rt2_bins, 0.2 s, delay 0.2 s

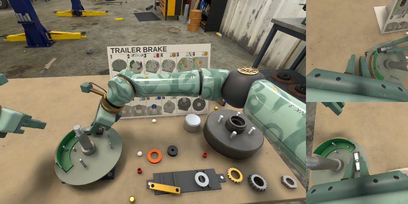R 527 118 901, 7 61 -79, 99 -12 0, 14. L 528 269 954, 44 -26 -86, -51 -86 -1, 13. Base. Head -12 42. Camera 183 -17 1297, 73 -15 -67, -21 -98 0

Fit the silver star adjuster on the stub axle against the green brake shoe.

0 128 128 125 129 128 126 234 128 128 128 128 128 128 225 128 128 128 128 128
